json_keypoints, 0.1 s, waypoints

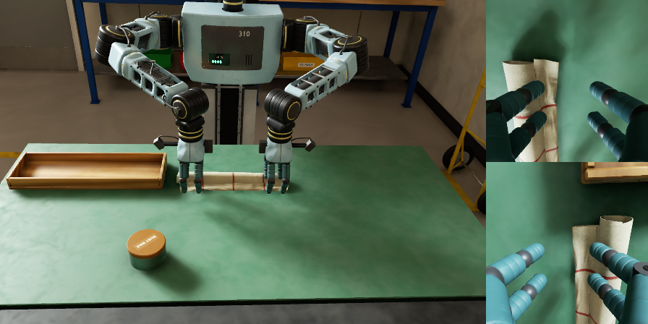R 549 -109 42, 0 0 -100, -100 1 0, 44, tips 18 -30 131, 19 30 131, -19 31 131, -19 -31 131. L 551 108 44, 0 0 -100, 100 0 0, 44, tips 18 30 131, 19 -30 131, -19 -30 131, -19 31 131. Base. Camera 1448 -42 706, -83 6 -56, 4 100 4
{"right": {"points": [548.6, -108.6, 161.8, 580.8, -109.4, 41.8, 516.4, -108.5, 41.8], "thumb": [18.3, -30.3, 131.0], "index": [18.6, 30.4, 130.8], "middle": [-18.6, 30.5, 131.0], "ring": [-18.6, -30.6, 131.0]}, "left": {"points": [551.5, 108.6, 164.1, 583.6, 108.1, 44.1, 519.2, 108.5, 44.1], "thumb": [18.2, 30.4, 131.1], "index": [18.6, -30.3, 130.9], "middle": [-18.6, -30.2, 130.8], "ring": [-18.6, 30.6, 131.0]}, "base": [0.0, 0.0, 0.000]}

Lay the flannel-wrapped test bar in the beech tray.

{"right": {"points": [552.8, -109.3, 167.1, 585.3, -109.5, 47.2, 520.9, -108.8, 47.0], "thumb": [18.3, -30.5, 131.1], "index": [18.6, 31.2, 131.0], "ring": [-18.6, -30.2, 131.0]}, "left": {"points": [555.1, 108.4, 176.4, 587.1, 108.5, 56.4, 522.9, 108.2, 56.4], "thumb": [18.2, 30.9, 130.8], "index": [18.6, -30.7, 130.8], "middle": [-18.6, -29.8, 130.8], "ring": [-18.6, 30.3, 131.0]}, "base": [0.3, -0.3, 0.000]}
